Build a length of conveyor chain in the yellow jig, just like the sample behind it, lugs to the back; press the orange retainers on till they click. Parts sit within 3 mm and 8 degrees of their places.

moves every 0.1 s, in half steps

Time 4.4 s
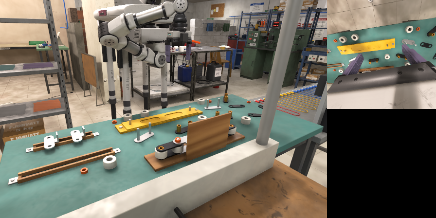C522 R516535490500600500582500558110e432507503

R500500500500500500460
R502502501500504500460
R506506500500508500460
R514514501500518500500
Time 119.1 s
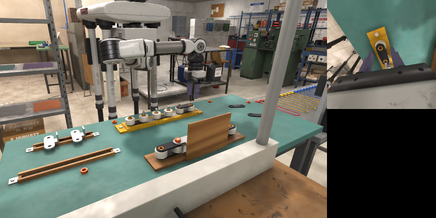C522 R537575478499600500541500409047e451521452

R596500540501512498500
R598500541501512498500
R598502539499512497500
R597502538498510499500
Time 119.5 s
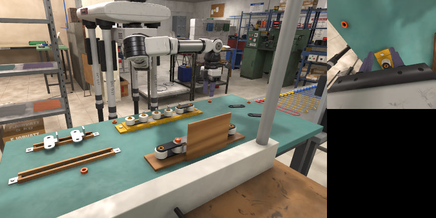C522 R557575486499600500533500405047e475517451

R597502538500510500500
R598502539501512498500
R598502539501512498500
R597502538501510498500
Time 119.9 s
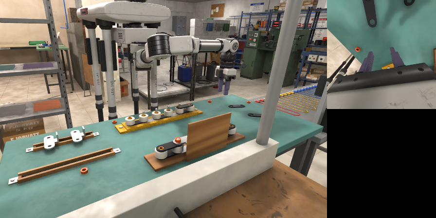C522 R578576495499600500525500403047e497516456

R595506538499508497500
R589514535499510497500
R576520530499510497500
R553520519501508498500
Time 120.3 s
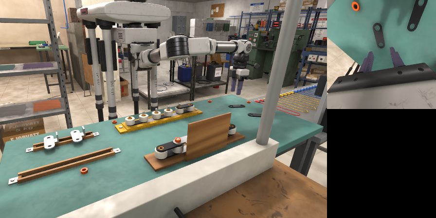C522 R597578502499600500518500402047e515518464

R529516509
R512508503
hold
hold
hold
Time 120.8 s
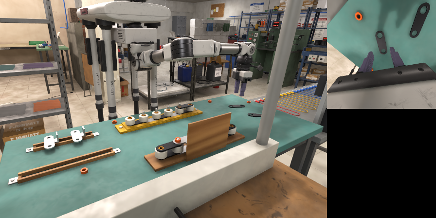C522 R600581503500600500516500401047e519520466

hold
R500510500500502500500
R498524499
R498546499
R501562498
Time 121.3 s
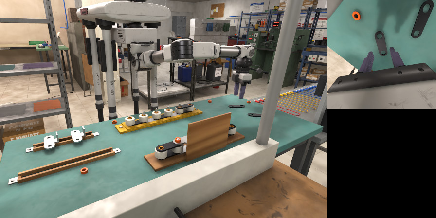C522 R600586503500600500515500401047e519522465

R501562498
R500552500
R500538500
R500524500e501520496
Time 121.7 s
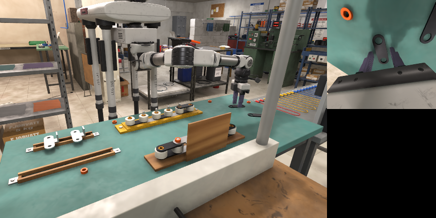C522 R600597503500600500515500401047e520527464

hold
hold
R500502500
R500502500500500500460
R500502500500500500460
